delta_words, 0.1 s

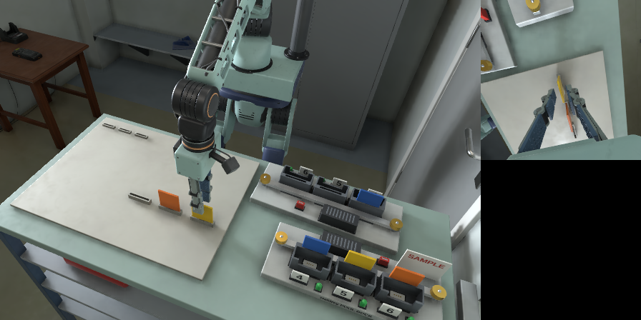R -61 642 521, 0 100 0, -35 0 -94, 27. Base. Camera 1616, 3 70 72, 100 -5 0

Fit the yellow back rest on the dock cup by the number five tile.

R down 3 B500500500
